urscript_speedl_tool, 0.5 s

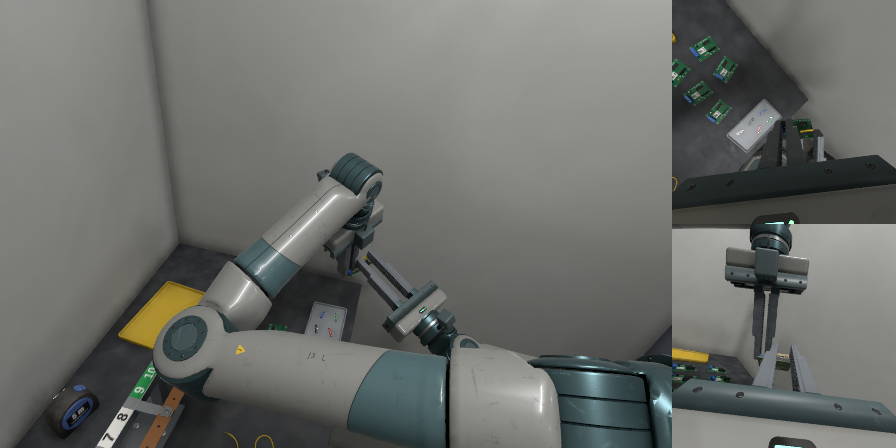R 135 575 655, -68 -25 69, 73 -18 66, 22. L 93 591 647, 7 96 26, 70 -23 68, 7. Camera 744, 7 60 80, 99 -12 0

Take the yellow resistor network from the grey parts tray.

speedl(in_tool([0.000, 0.000, 0.001, -0.02, 0.00, 0.01]), a=5) # right
rq_move(255) # right
speedl(in_tool([0.000, 0.000, 0.000, 0.00, 0.00, 0.00]), a=5) # left
rq_move(255) # left
